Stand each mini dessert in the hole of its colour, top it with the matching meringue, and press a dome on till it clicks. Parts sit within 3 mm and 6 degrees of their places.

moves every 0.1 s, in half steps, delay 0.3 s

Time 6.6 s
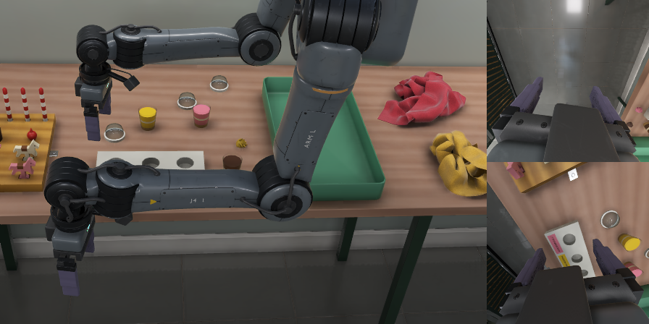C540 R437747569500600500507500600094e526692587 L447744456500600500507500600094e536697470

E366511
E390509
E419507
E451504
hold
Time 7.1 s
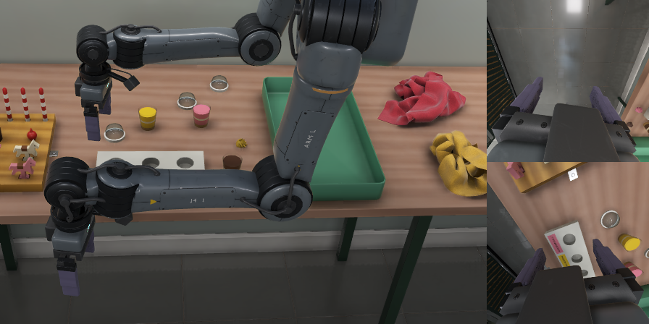C540 R437747569500600500507500600094e526692587 L447744456500600500507500600094e536697470

hold
hold
hold
hold
hold
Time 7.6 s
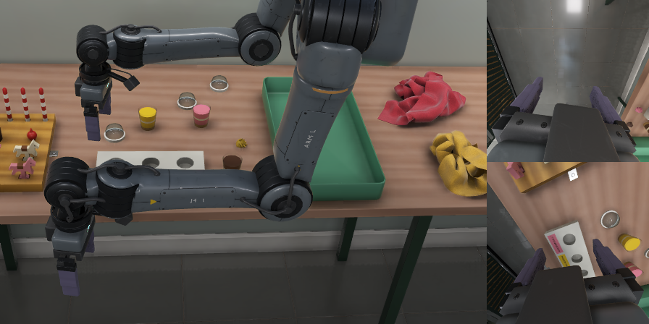C540 R437747569500600500507500600094e526692587 L447744456500600500507500600094e536697470

R511506521500500500467
R521512543
R533520566
R538522581
R541526590
R541526590
R542526589
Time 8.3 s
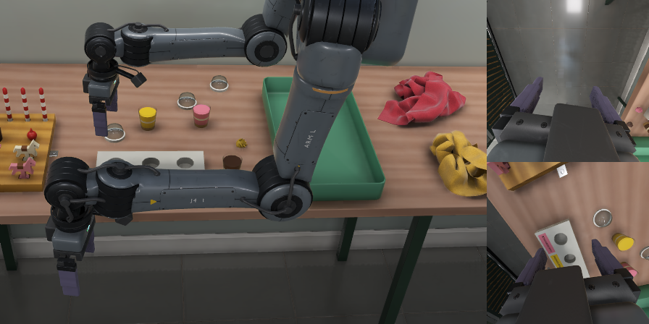C540 R440748575500600500507500600090e531694590 L447744456500600500507500600094e536697470

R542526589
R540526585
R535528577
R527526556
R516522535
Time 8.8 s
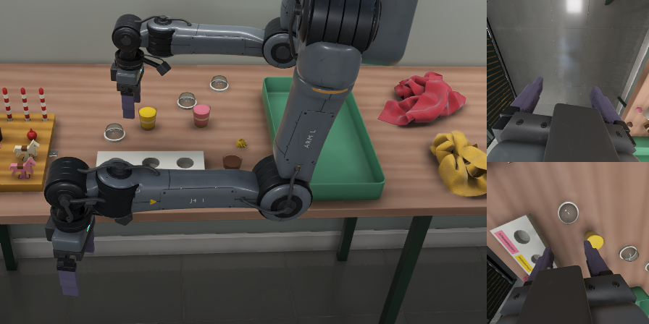C540 R452756602500600500507500600061e543697594 L447744456500600500507500600094e536697470

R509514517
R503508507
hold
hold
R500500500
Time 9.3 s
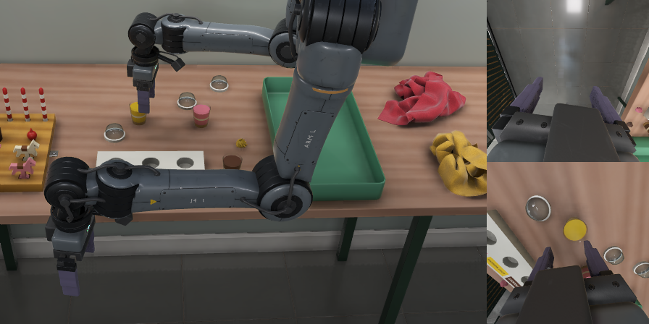C540 R459762616500600500507500600061e547697596 L447744456500600500507500600094e536697470

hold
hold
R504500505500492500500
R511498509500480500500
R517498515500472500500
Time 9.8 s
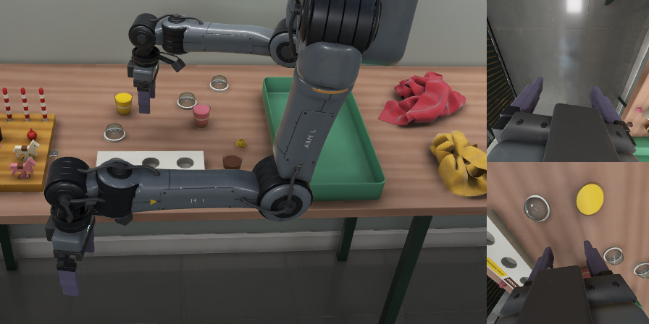C540 R459763616500600500507500600061e547697596 L447744456500600500507500600094e536697470

R519498519500466500500
R521498520500462500500
R521498520500462500500
R521498520500462500500
R521496520500462500500
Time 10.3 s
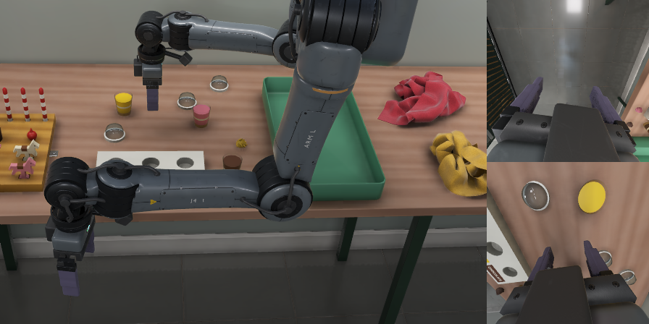C540 R463762619500600500484500599061e549697596 L447744456500600500507500600094e536697470

R521496520500462500500
R521498520500462500500
R521498520500462500500
R521498520500462500500
R519498519500464500500
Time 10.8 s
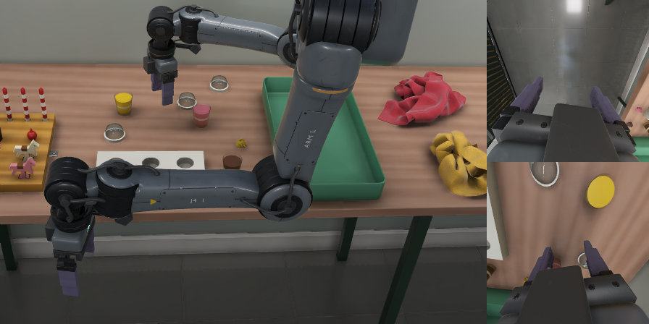C540 R468761625500600500449500586061e552698596 L447744456500600500507500600094e536697470

R517498518501464498500
R516498516501462498500
R516498516500462500500
R515500514500462500500
R513500513500462500500
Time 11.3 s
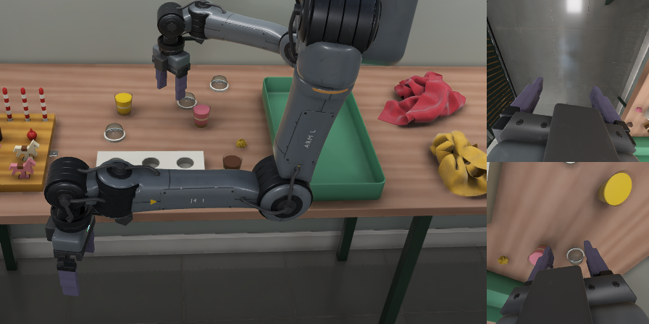C540 R474761630500600500422500563061e554698596 L447744456500600500507500600094e536697470

R512500512500464500500
R512502512500466500500
R517504518500478500500
R523506521500490500500
R517508515
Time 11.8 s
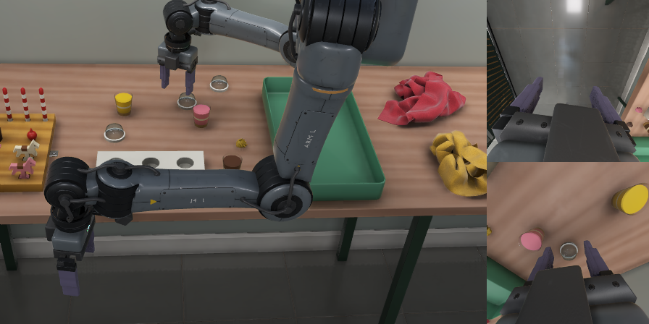C540 R478761633500600500405500532061e554698596 L447744456500600500507500600094e536697470

R508508507
hold
R500502500
hold
hold
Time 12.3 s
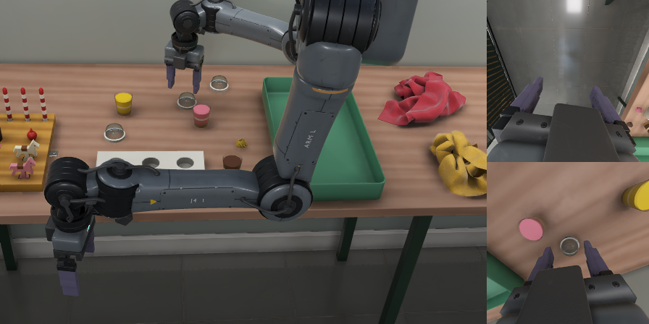C540 R481763637500600500403500524061e555698598 L447744456500600500507500600094e536697470

hold
R514490485
R530480469
R547488449
R555498440
R547508449
R531512467498500499500
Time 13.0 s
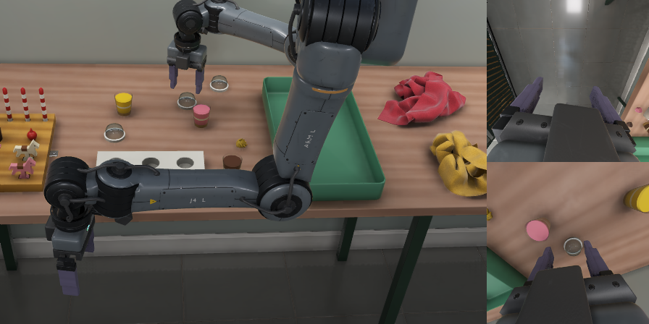C540 R484761634500600500403500524061e558698593 L447744456500600500507500600094e536697470

R513512487
R503510495
hold
hold
hold
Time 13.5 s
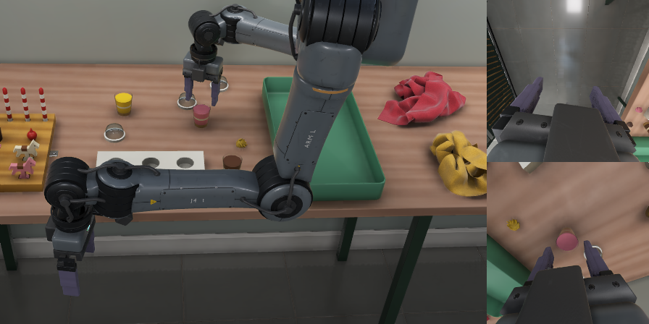C540 R494762623500600500403500524061e570697587 L447744456500600500507500600094e536697470

hold
hold
R499512497
R499524495
R501528498
R500528500
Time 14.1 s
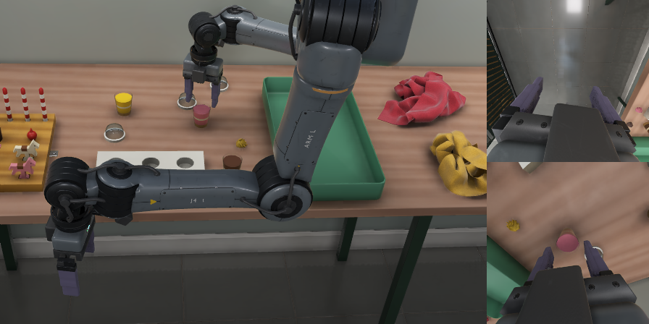C540 R494763623500600500403500524061e570697588 L447744456500600500507500600094e536697470

R500528500
R500526500
hold
R500504500
hold
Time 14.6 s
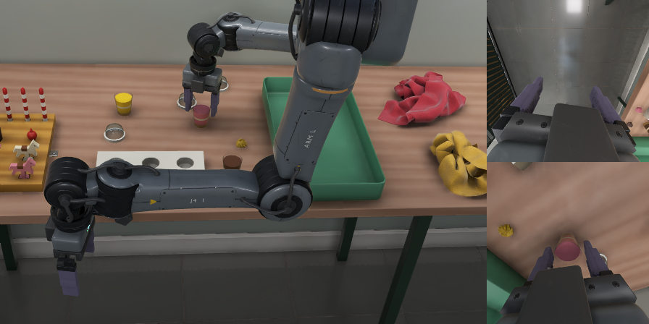C540 R494771622500600500403500524061e573696597 L447744456500600500507500600094e536697470

R500500500500500500486
hold
R500500500
hold
hold
hold
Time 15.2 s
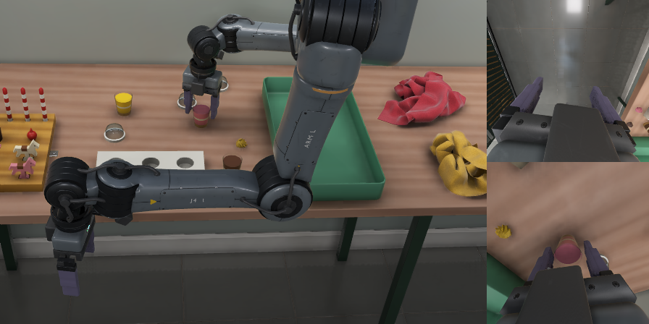C540 R494772622500600500403500524057e574696599 L447744456500600500507500600094e536697470

R496480495
R488460486
R464458459
R442466437
R432476427
R429484424
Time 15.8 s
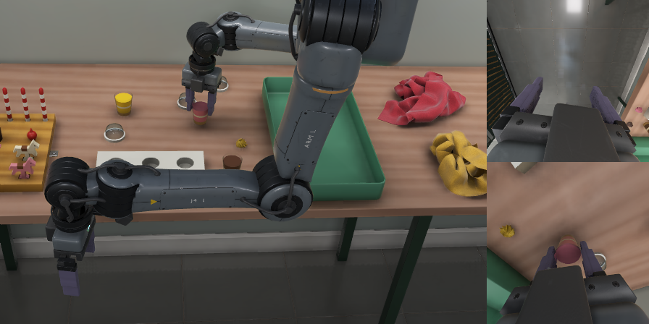C540 R493768621500600500403500524048e572697594 L447744456500600500507500600094e536697470

R430486425
R430486423
R430486423
R429486424
R429486424
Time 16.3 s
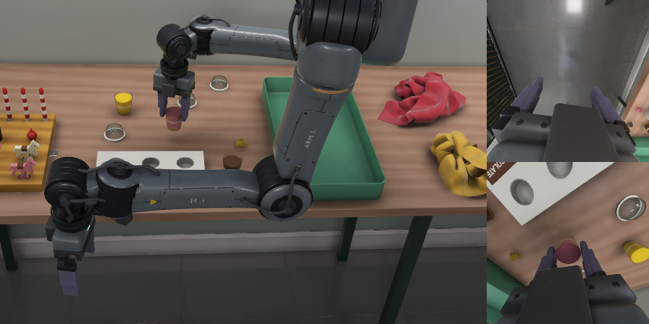C540 R476761602500600500403500524048e561698593 L447744456500600500507500600094e536697469

R431486424
R433488425
R436492431
R452500448
R470504465
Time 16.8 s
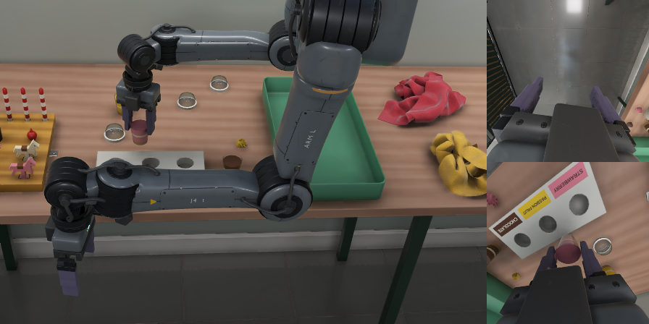C540 R456758580500600500403500524048e543697592 L447744456500600500507500600094e536697469

R487508483500500500500
R494506494
R498504499
hold
hold
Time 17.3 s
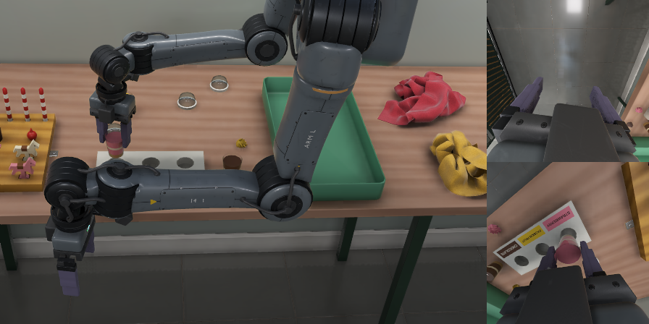C540 R445758568500600500403500524048e530693590 L447744456500600500507500600094e536697469

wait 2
R500518500
R499536502
R499540502
R499534502
R500530500
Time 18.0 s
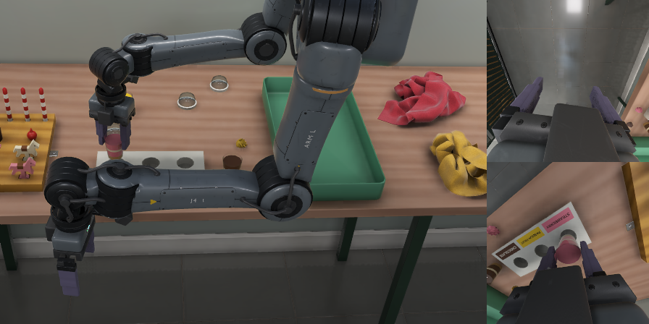C540 R445760568500600500403500524048e529693591 L447744456500600500507500600094e536697470

R500526500500500500515
R500514500
R500504500
hold
hold
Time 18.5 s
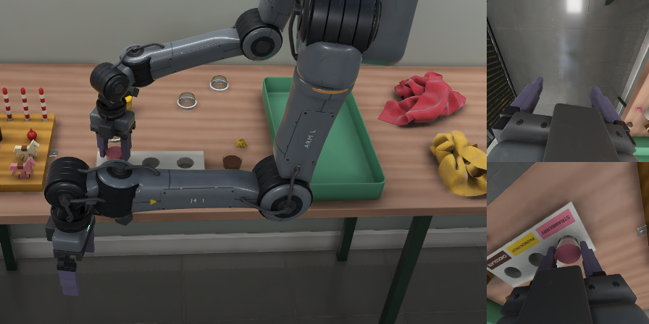C540 R445770568500600500403500524048e526692594 L447744456500600500507500600094e536697470

hold
hold
hold
R502474501
R500450507
R497448540
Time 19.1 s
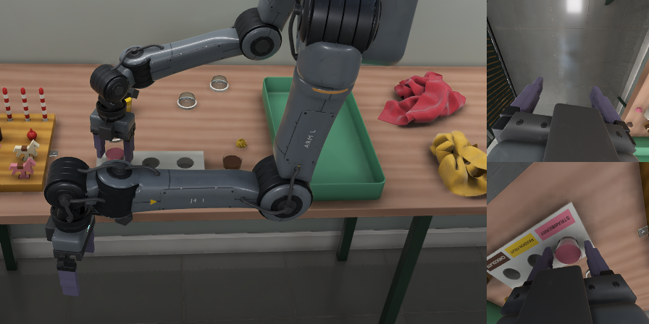C540 R445770568500600500403500524063e526692594 L447744456500600500507500600094e536697470

R494458576500500500497
R494474599
R493490605
R492500607
R491502609
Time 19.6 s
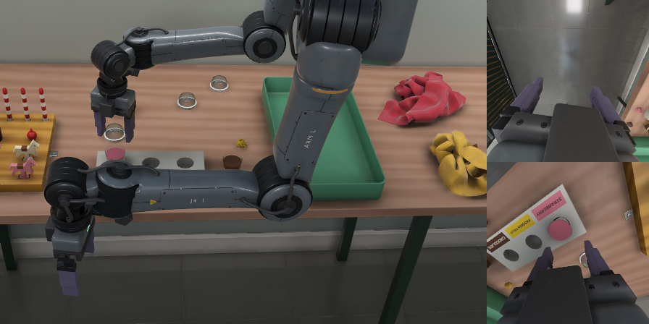C540 R444759579500600500403500524063e530693593 L447744456500600500507500600094e536697470

R492502610
R493504608
R493506605
R491506600
R494510576
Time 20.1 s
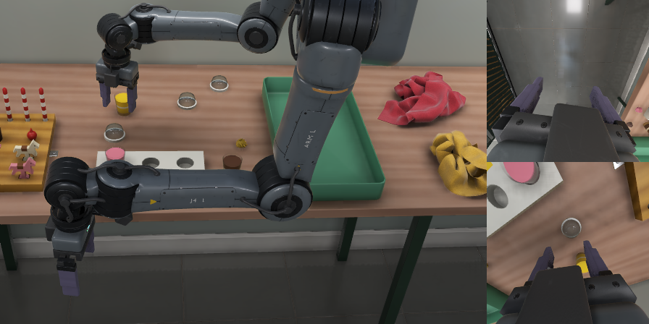C540 R442759609500600500403500524060e528692602 L447744456500600500507500600094e536697470

R496512549
R500512523
R499508509
hold
R500502500
